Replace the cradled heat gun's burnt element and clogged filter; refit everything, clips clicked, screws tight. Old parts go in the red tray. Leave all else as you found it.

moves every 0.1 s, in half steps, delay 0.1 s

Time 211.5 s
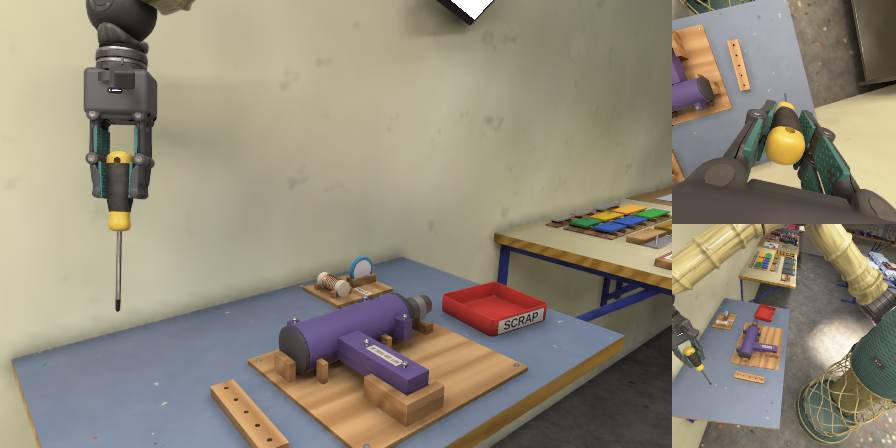C514 R426529414501597475400499493031e533423409

R491498493499512498500
hold
hold
R500498500
hold
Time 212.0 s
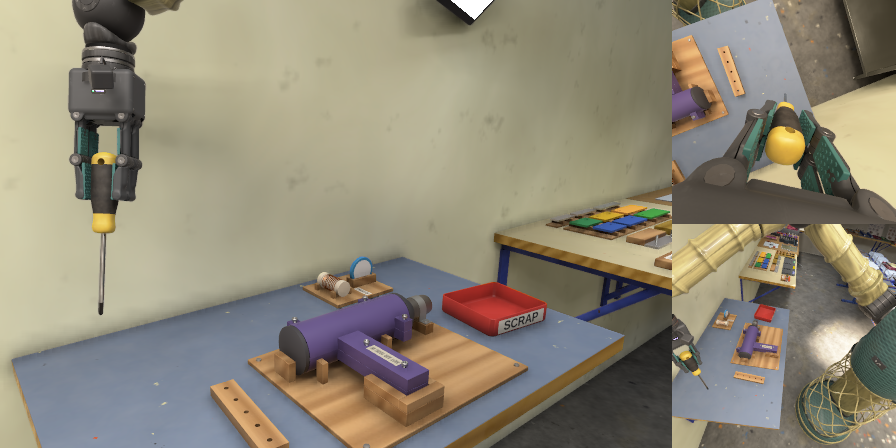C514 R424529413500597474400500499031e532423408

R500500500
R499510498e501514502
R499526498e501530502
R502542499e501542502
R500550500e499546503
R500548500e498546501
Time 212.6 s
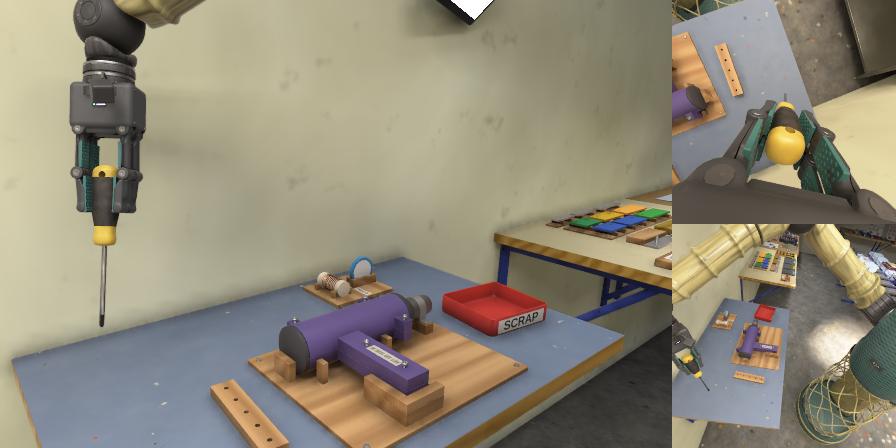C514 R424536413500597474400500499031e532431408

R499544498e498544501
R501540497e500542500
R502542499e500542500
R500542500e500544500
R499542498e500544500
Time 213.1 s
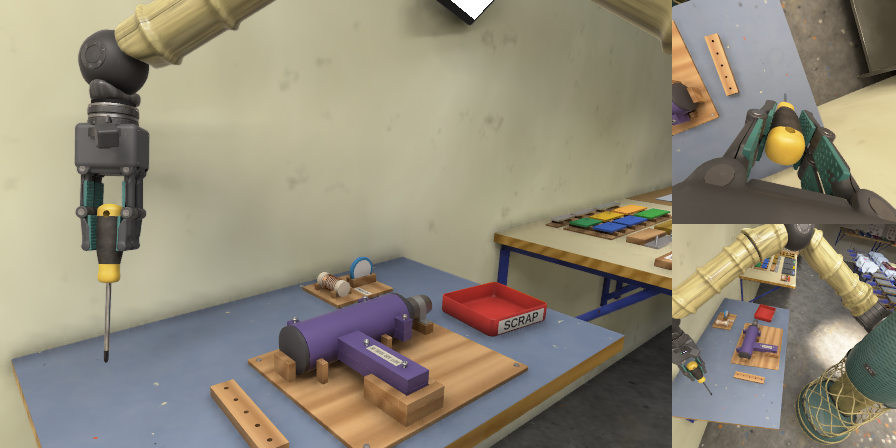C514 R424549413500597474400500499031e532443408

R499542498e500544500
R502538499e500542500
R502528499e504538499
R500514500
R499502498
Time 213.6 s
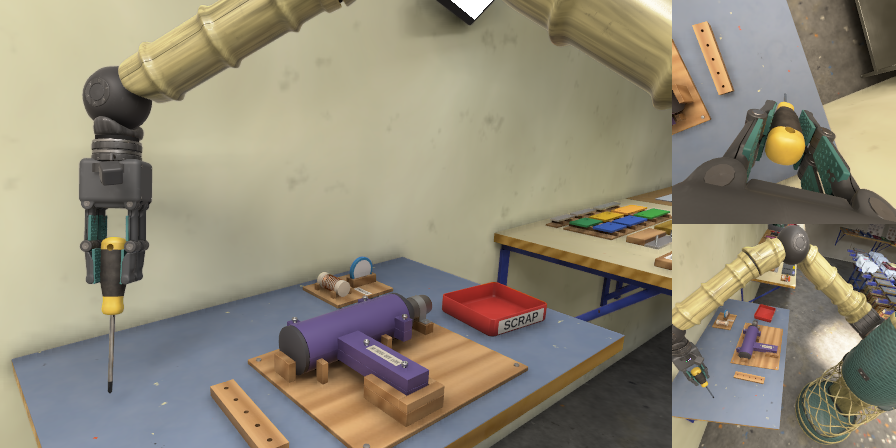C514 R424559413500597474400500499031e532453408

R499496498
hold
hold
R500516500
R500528500497500499500
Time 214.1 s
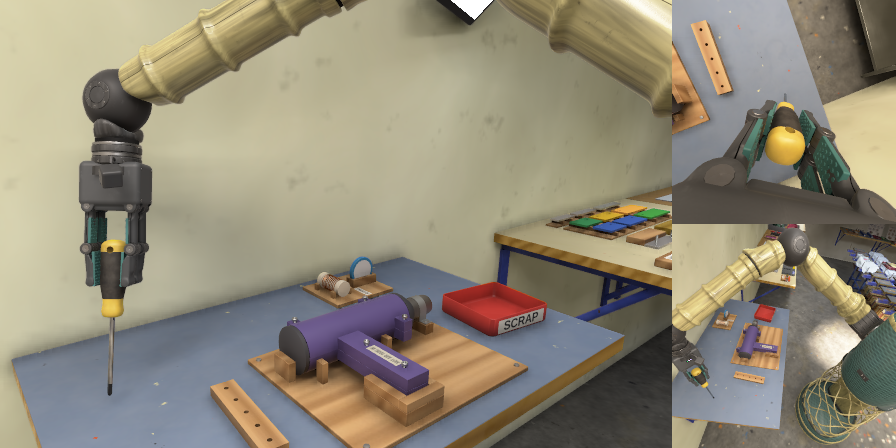C514 R424559413500597474400500499031e532453408

R501528502
R499518504500500500506
R500510511
R499512515
R499516526
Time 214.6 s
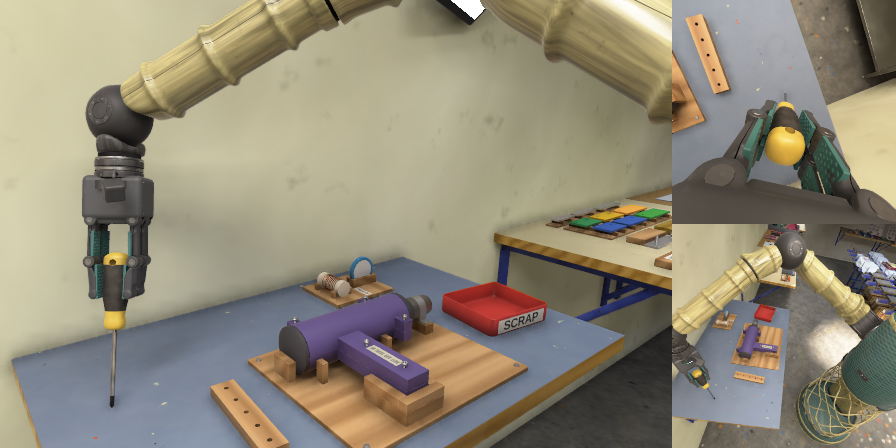C514 R424564414500596473400500499032e531457410

R500522534
R500528542504500501500
R502534546508500499500
R500540549513500500500
R499546549517500500500
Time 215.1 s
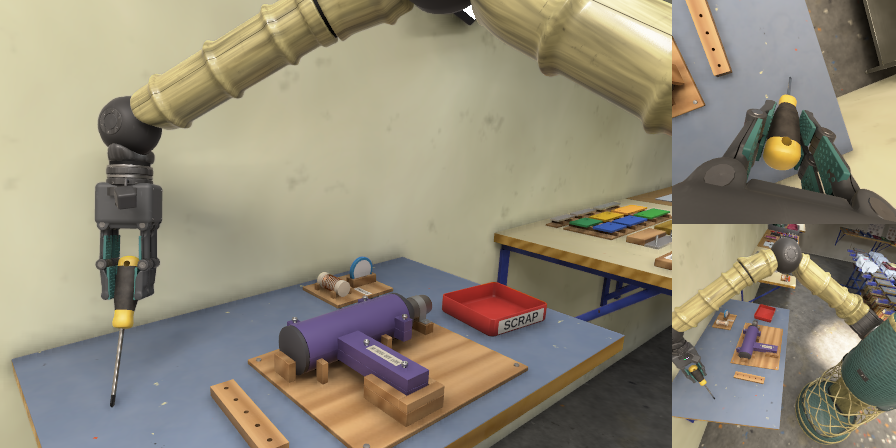C514 R424570425500597476400500499032e529462412

R499546545521500499500
R499544539522500501500
R501544532522500501500
R500546530520500501500
R499550526517500500500
